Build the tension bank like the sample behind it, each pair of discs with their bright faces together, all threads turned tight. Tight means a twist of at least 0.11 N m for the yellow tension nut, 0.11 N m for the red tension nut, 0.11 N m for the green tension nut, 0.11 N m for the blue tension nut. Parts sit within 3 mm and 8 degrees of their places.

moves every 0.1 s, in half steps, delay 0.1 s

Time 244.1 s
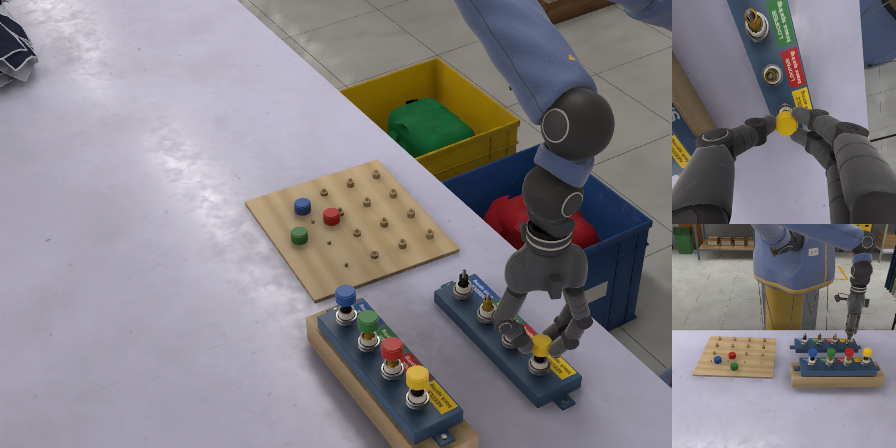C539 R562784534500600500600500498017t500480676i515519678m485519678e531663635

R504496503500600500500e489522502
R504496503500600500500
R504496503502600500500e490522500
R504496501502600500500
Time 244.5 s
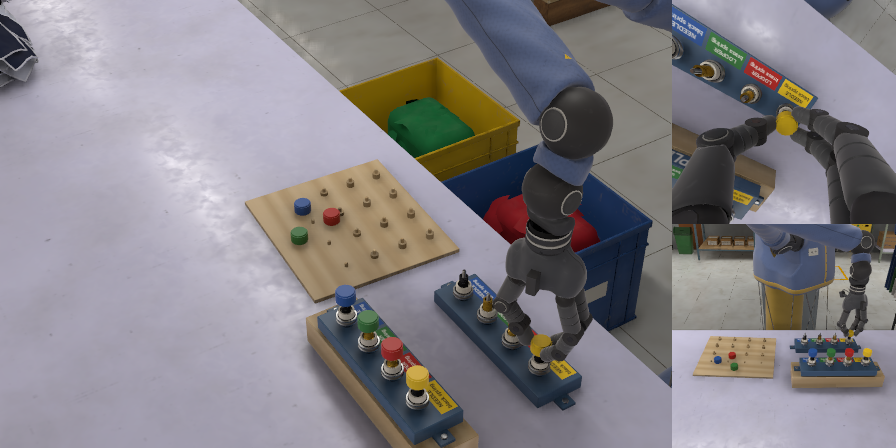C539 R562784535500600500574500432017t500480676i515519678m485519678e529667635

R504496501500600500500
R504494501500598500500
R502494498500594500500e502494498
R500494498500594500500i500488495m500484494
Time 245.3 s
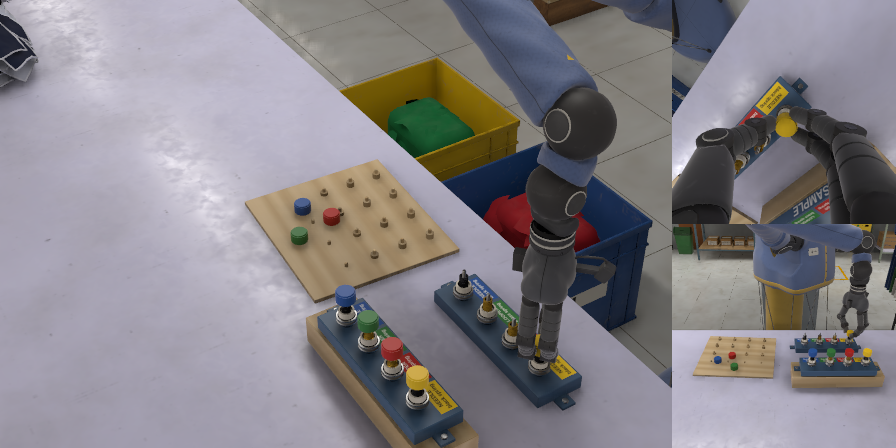C539 R564784535501600500455500411016t500480676i515514677m485521678e530665635

R496494501500522502500i500493497m500482493
R495494503500508500500i500492496m500483494
hold
hold
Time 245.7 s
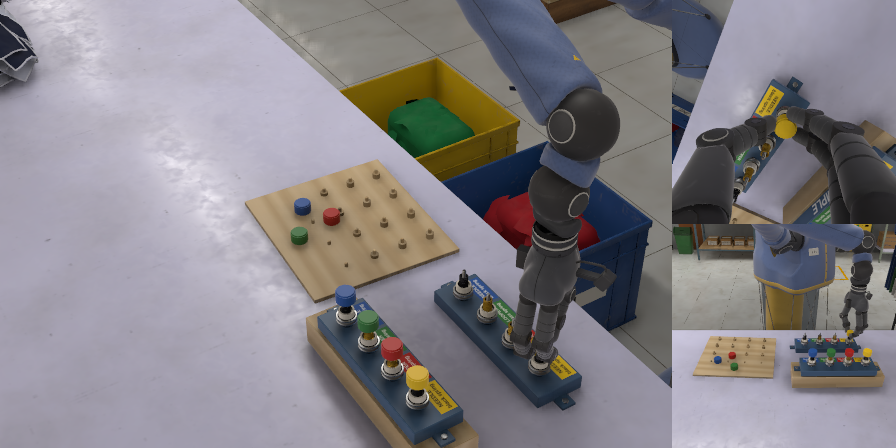C539 R564784534500600500447500415015t500480676i515512677m485521678e531663634

Rt500511496i500496498m500490497
Rt500501500i500499500m500499500
Rt500499500i500502500m500501500
Rt500498500i500503500m500502500
R495494505t500497500i500505500m500503500
Rt500494499i500512500m500506499
Ri500515501
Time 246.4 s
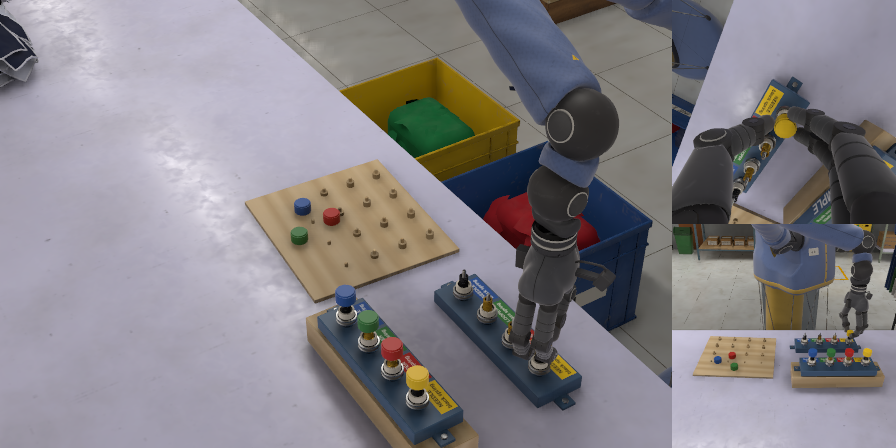C539 R563784534500600500446500416024t500475677i515517677m485525678e531663635

Rt500497500i500514501m500502500
Ri500507501m500499500
Ri500501500
Ri500498500
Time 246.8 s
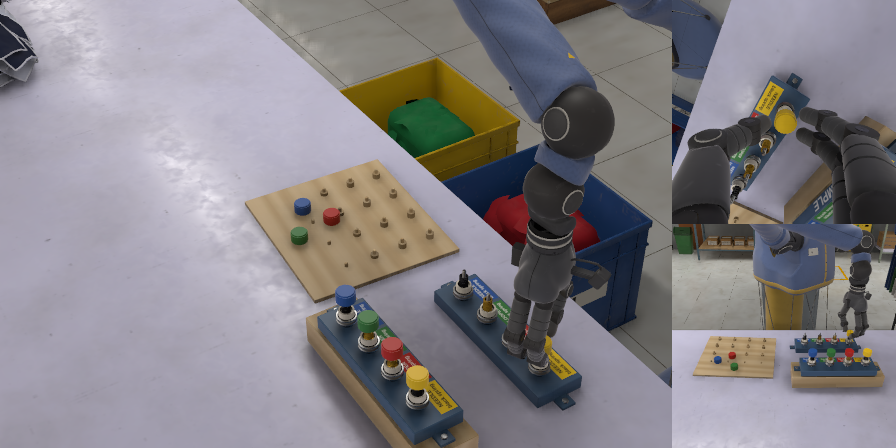C539 R562783535500600500446500416034t500472677i515529678m485527678e531662635

hold
Ri500498500
hold
hold
R502466500
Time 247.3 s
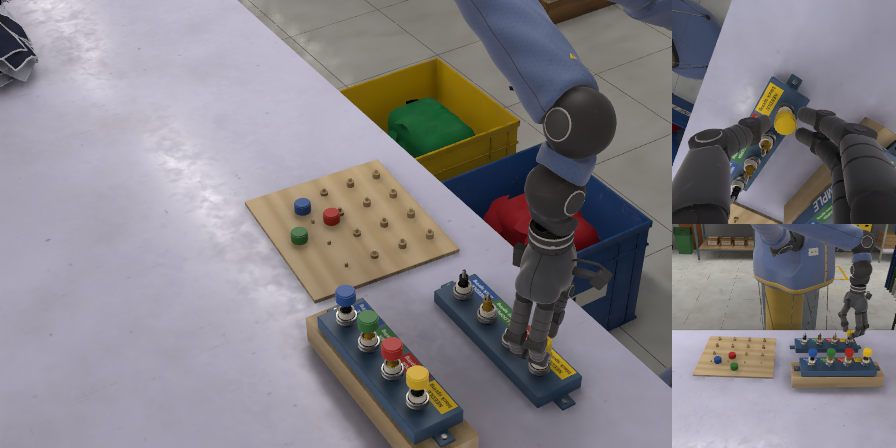C539 R563784535500600500446500416032t500472677i515527678m485527678e531662635

R500430502500502500500
R490394508500504500500
R472382519500504500500t500499500i500501500m500501500
R436406536e498482561
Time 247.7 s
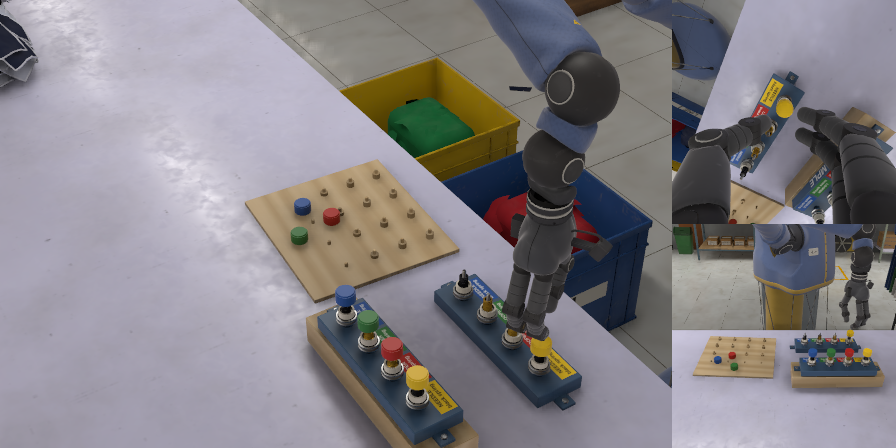C539 R558762537500600499444500417033t500471677i515527678m485527678e534654642

R402446554500498500500e484508570
R383480567502492500500e477526577
R381494574502486500500e477532577
R388500584502480502500e476536581
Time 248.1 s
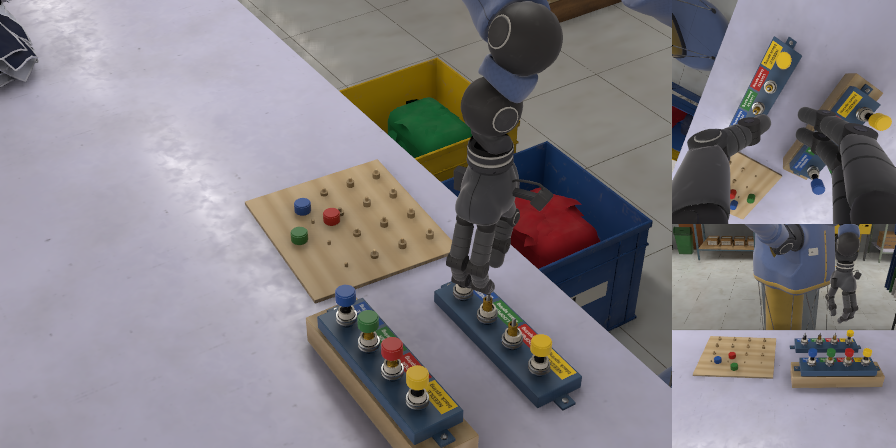C539 R536758549501600499449500414034t500471677i515527678m485528678e530658659

R392500591502476502500e477538583
R399500598502472502500e485534587
R404500603502468502500e495520587
R416500604502468502500e504506582
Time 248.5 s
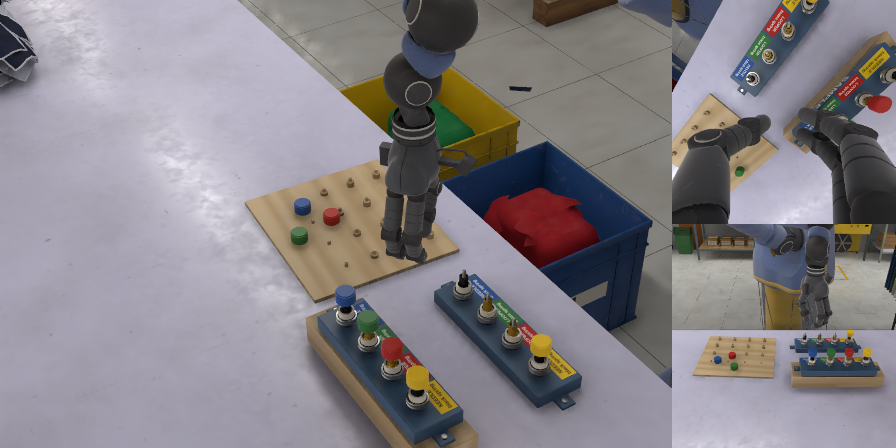C539 R514758569501600499466500406034t500471677i515527678m485528678e527664678

R429500600502470502500e509500577
R440500596502470502500e512500572
R449500594502470502500e515500568
R455498593502472502500e515500566
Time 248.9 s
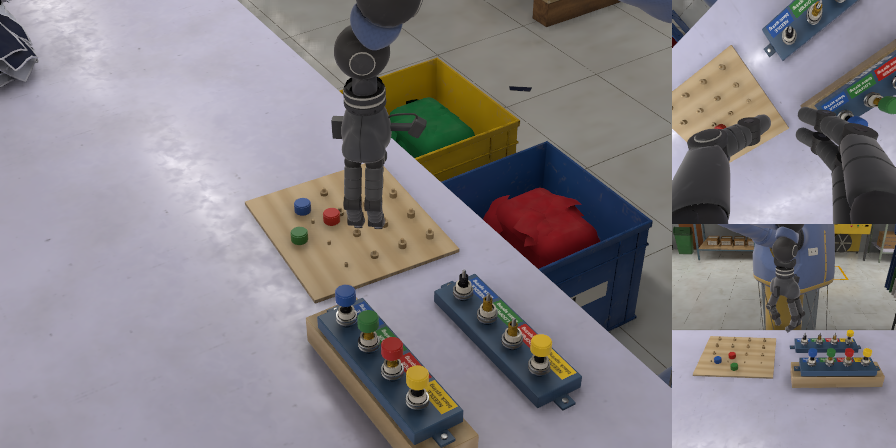C539 R500758589501600499487499401034t500471677i515527678m485528678e529665695

R463500593502474502500e520492563
R468500590502476502500e530472555
R472500588502476502500e542450547
R474498599502476502500e557426544
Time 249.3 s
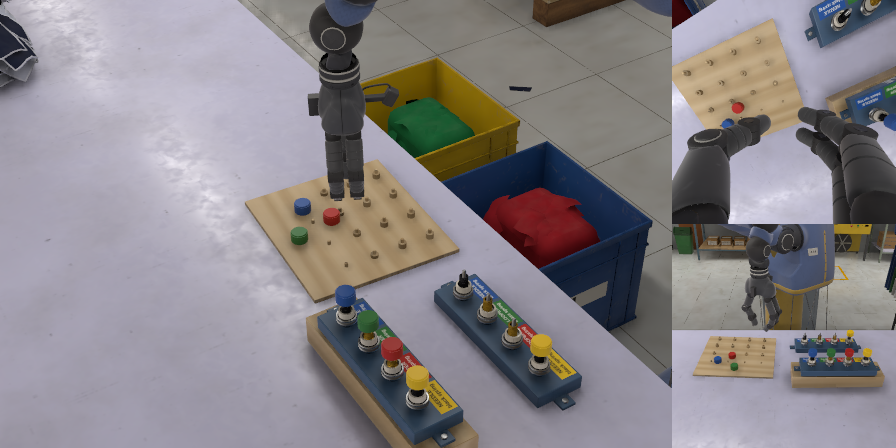C539 R491758610501600499507499400034t500471677i515527678m485528678e535660708

R475498615502474502500e571412545
R477522616502470502500e554446545
R483568597500464502500e518502542
R488604563500462500500
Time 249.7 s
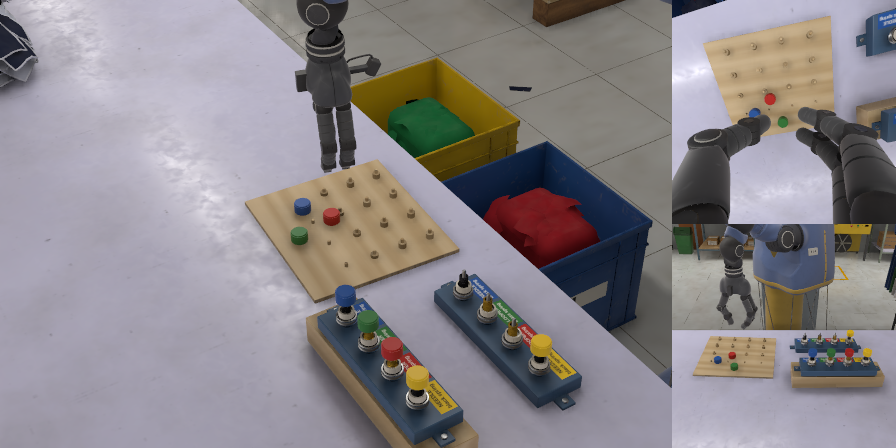C539 R487764630500600500527500404034t500471677i515527678m485528678e546649719

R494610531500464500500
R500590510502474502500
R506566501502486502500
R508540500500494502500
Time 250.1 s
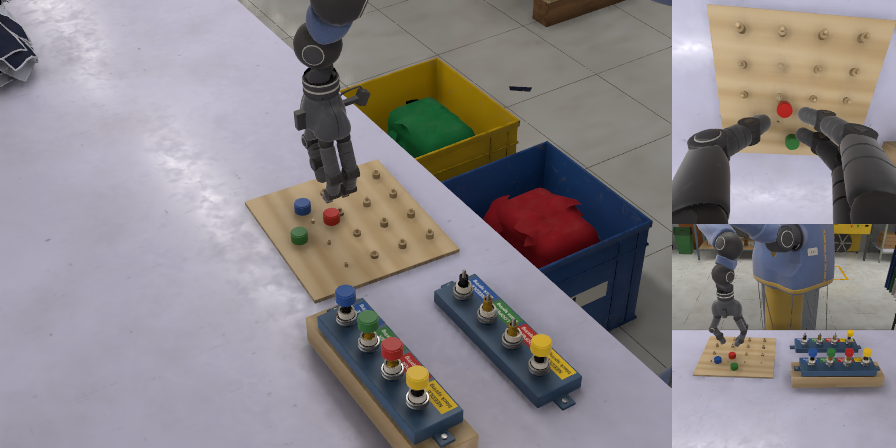C539 R486786634500600500545500411034t500471677i515527678m485528678e542657720

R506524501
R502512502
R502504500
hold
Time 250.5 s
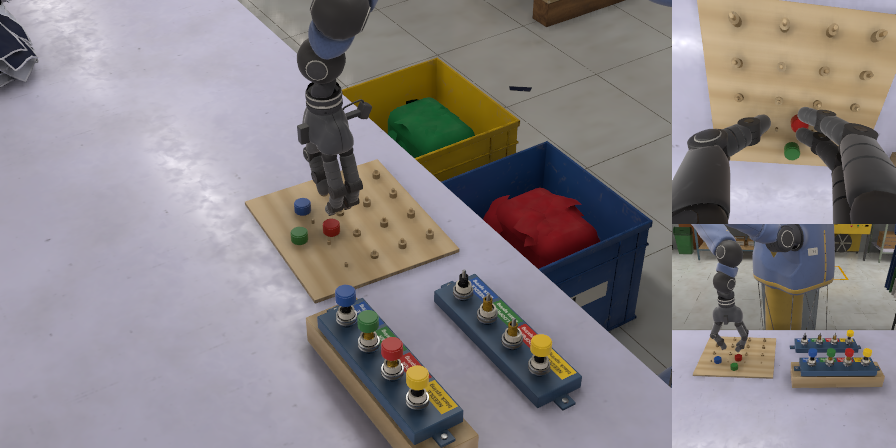C539 R486789635500600500546500411034t500471677i515527678m485528678e540659720

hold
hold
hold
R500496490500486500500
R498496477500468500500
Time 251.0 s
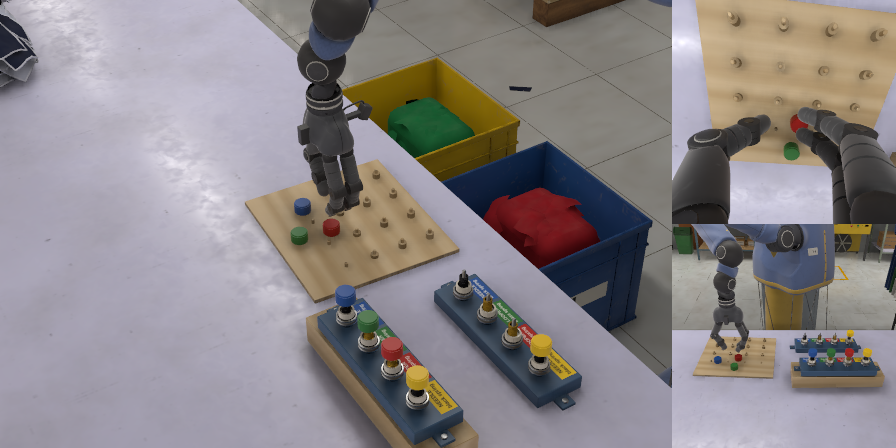C539 R486789634500600500546500411034t500471677i515527678m485528678e540659720

R499498473500442500500
R500498478498420502500e497478463
R501496484498408502500
R501492486498412502500
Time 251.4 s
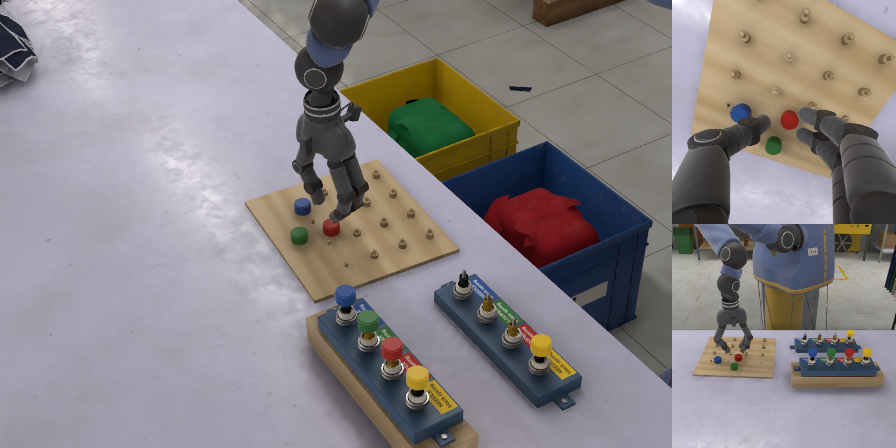C539 R485789629500600500581500442034t500471677i515527678m485528678e540654712

R500494490498434502500
R500496492500462500500
R503498496500484500500
hold
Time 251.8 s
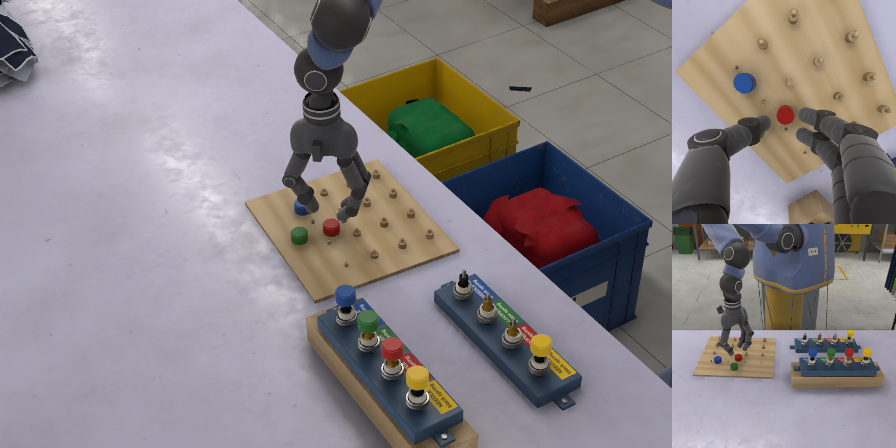C539 R485789626500600501598500480034t500471677i515527678m485528678e540651708

hold
R504514501
R502530500
R502538500
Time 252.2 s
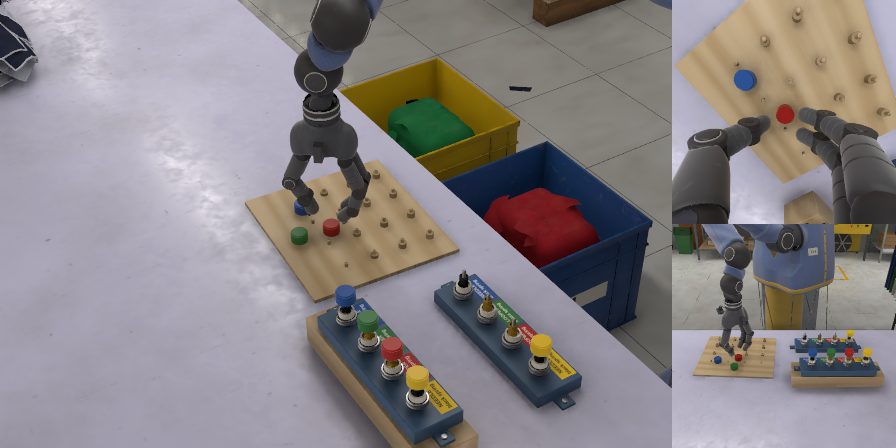C539 R485791626500600500598500480034t500471677i515527678m485528678e539653708

R502530500
R504522501
R504512501
R504504501
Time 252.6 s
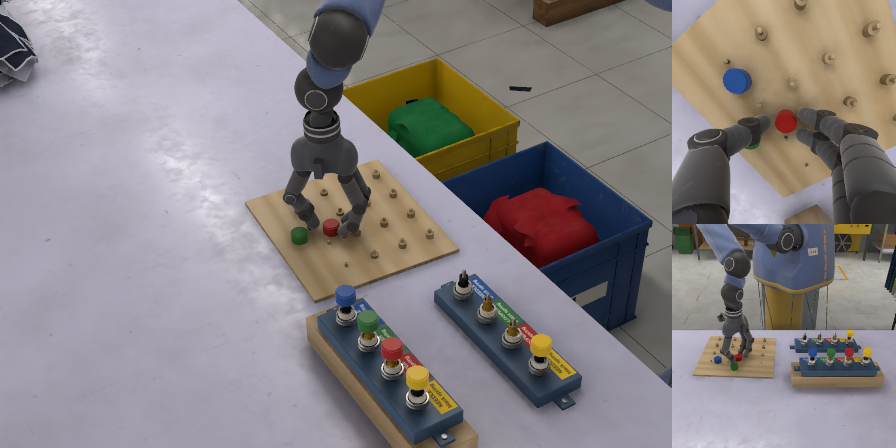C539 R485798626500600500598500480034t500471677i515527678m485528678e537657708

R504500501
hold
Rt500505500i500496500m500496500
Ri500495500m500495500
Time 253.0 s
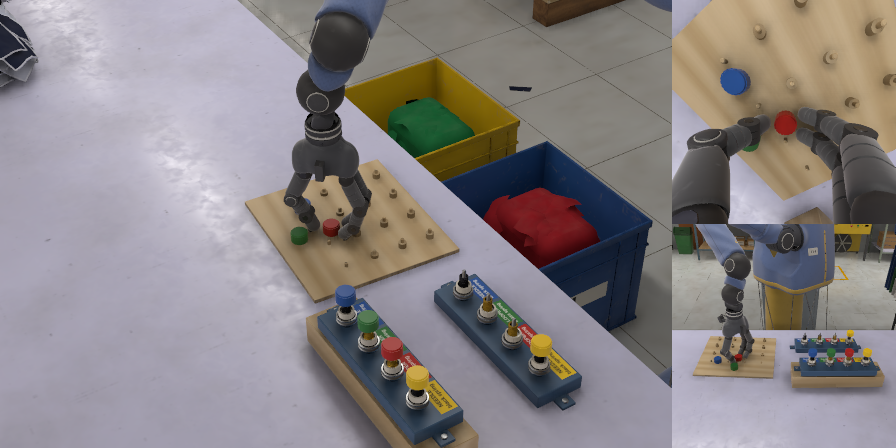C539 R485798626500600500598500480032t500472677i515526678m485526678e537657708

Rt500505500m500495500
Rt500506500i500495500m500495500
Rt500506500i500495500m500495500
Rt500506500m500495500
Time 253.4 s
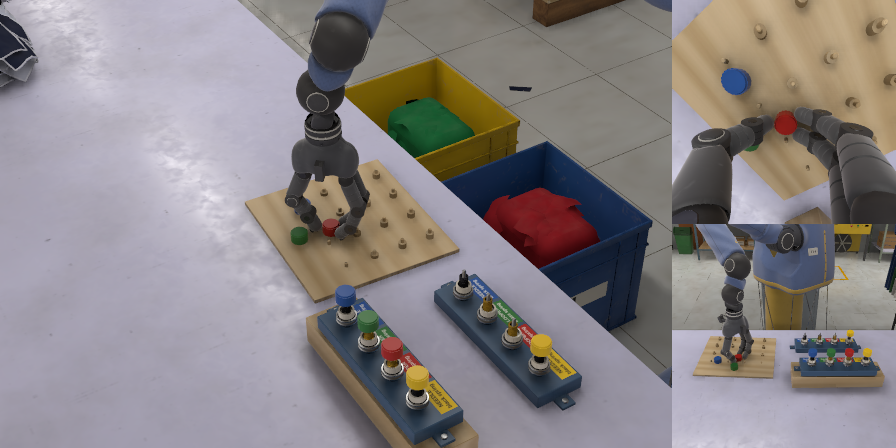C539 R485798626499600500598501480022t500476677i515521678m485521678e537657708

Rt500501500i500501500m500495500
Rt500504498i500498499m500498499
Rt500509497i500494498m500495498
Rt500514495i500491497m500493497
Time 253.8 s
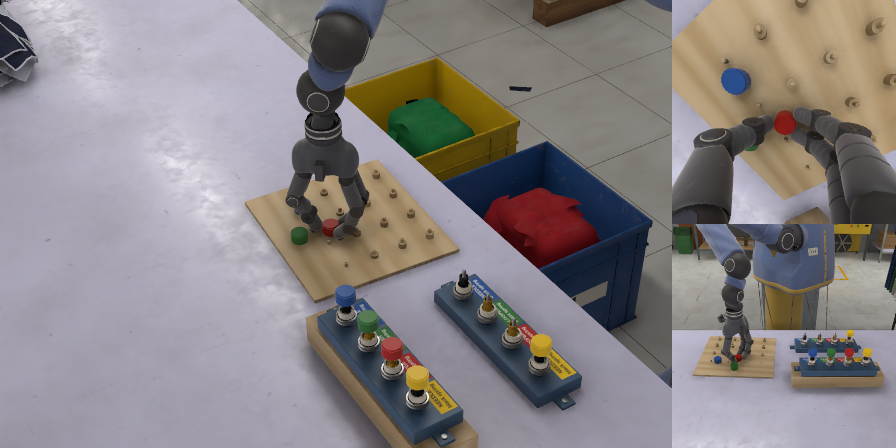C539 R485798626499600500598501480021t500477677i515521678m485520678e537657708

Rm500492497
Rm500491497
Ri500491497
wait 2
R504492503
R504484503
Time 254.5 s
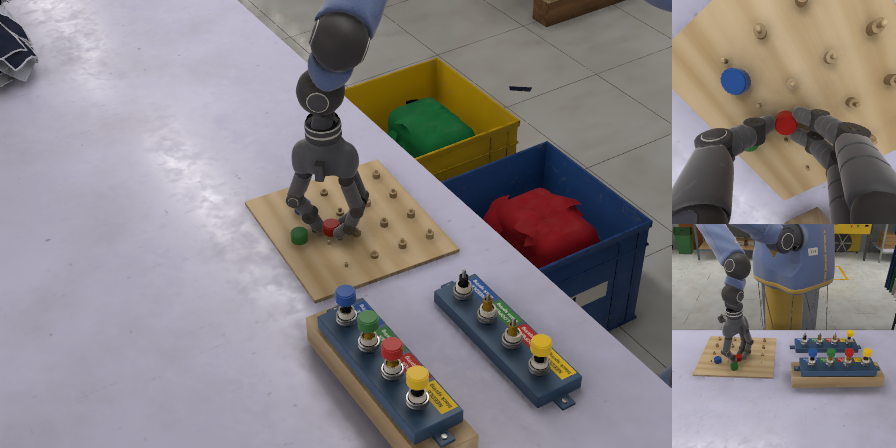C539 R485798626500600500598500480019t500478676i515520678m485519678e537657708

R502462500500494500500
R502438500500488500500
R503404496500474500500
R504378493500458500500e547424481
